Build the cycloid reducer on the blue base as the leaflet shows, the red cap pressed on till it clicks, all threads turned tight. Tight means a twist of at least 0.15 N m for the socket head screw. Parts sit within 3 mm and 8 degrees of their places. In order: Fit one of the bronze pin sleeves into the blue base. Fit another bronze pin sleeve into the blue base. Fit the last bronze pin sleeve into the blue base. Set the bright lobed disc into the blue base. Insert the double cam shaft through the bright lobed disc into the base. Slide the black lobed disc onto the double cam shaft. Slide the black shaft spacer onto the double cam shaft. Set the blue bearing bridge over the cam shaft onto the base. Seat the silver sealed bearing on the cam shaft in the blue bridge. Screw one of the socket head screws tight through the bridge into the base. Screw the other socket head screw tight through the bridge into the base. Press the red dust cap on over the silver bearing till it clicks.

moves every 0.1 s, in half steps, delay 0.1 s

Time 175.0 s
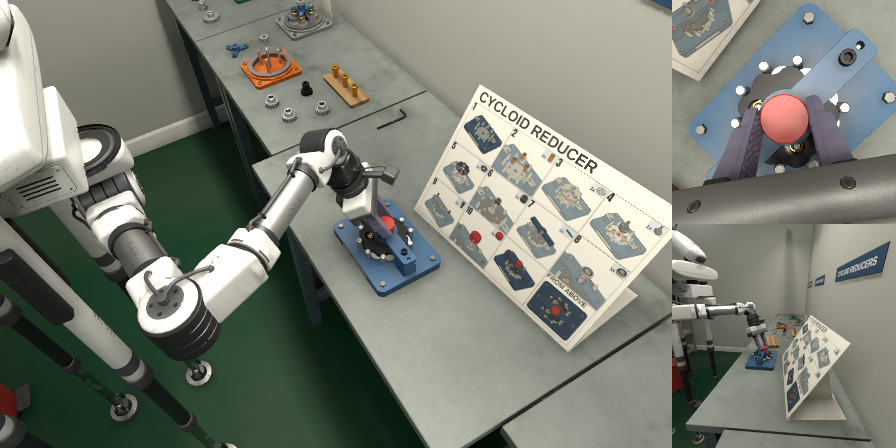C551 R509694401545589495491500400037e434645328

R500500500500500500510
R500500500500500500506
hold
hold
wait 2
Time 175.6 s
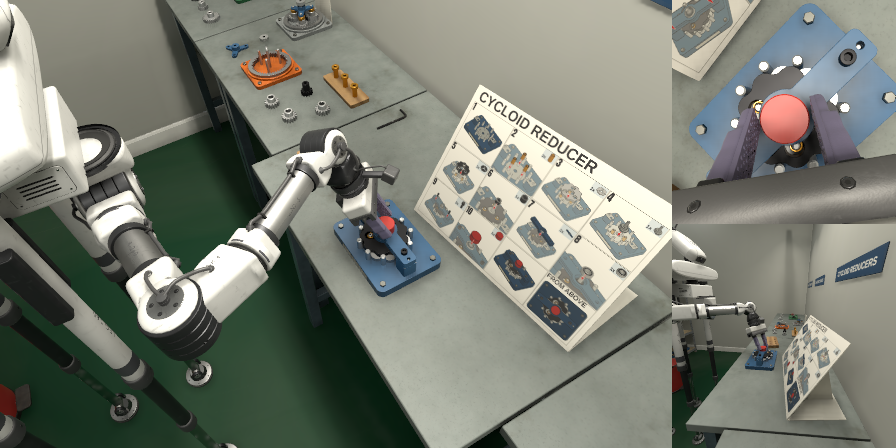C551 R509694401545589496491500400043e434645328

R500492500
R500474500
R496452501500500500526
R490430500
R482418500
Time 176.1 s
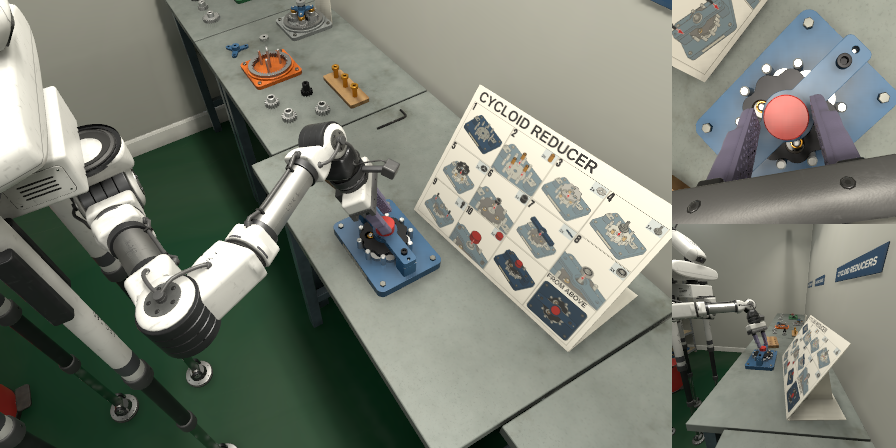C551 R509689401545589496491500400043e434643329

R465414499e482454500
R451422500e472456494
R439432501e467462491
R439446501e469472488
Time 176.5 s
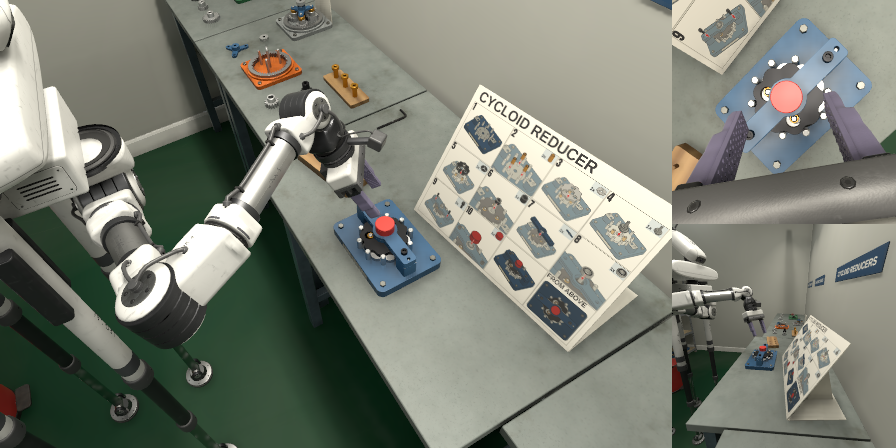C551 R502672401545589496491500400070e430635328

R449462501
R465476499
hold
hold
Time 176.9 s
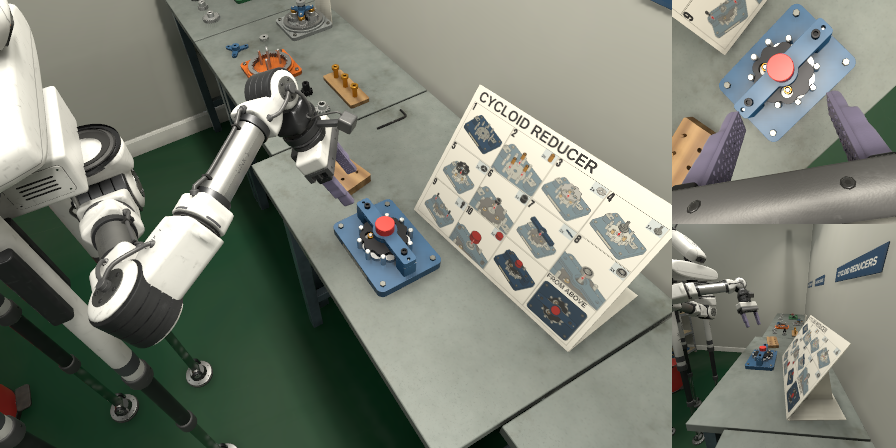C551 R492663401545589496491500400069e425630326

hold
R500500500
hold
hold
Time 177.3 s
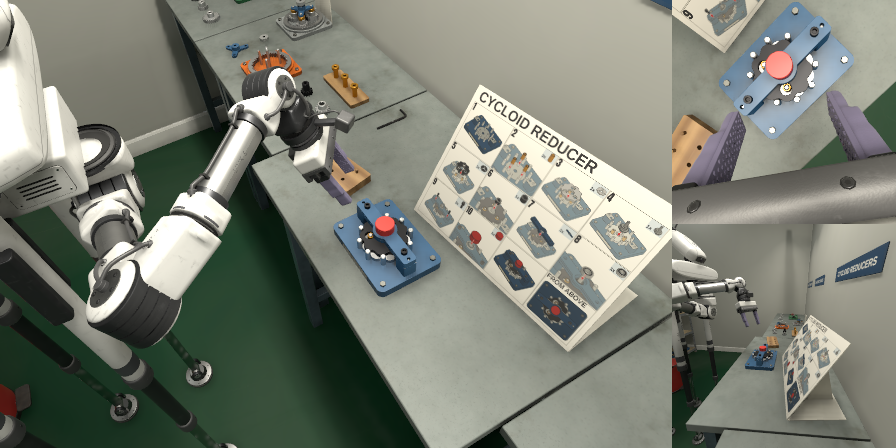C551 R491663401545589495491500400069e425630326

hold
hold
hold
hold
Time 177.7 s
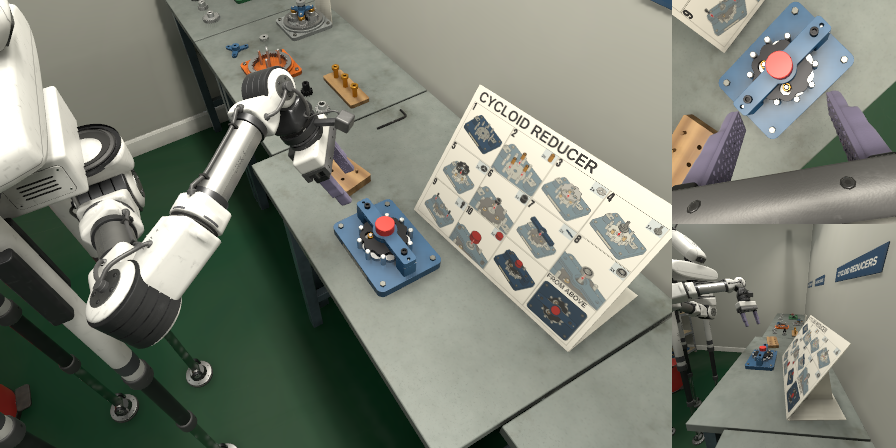C551 R491663401545589495491500400069e425630326

hold
hold
hold
hold
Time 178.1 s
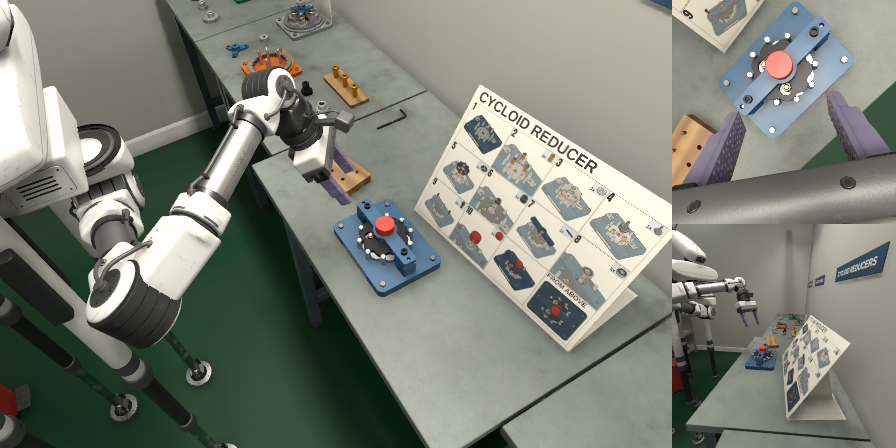C551 R491663401545589495491500400069e425630326

done
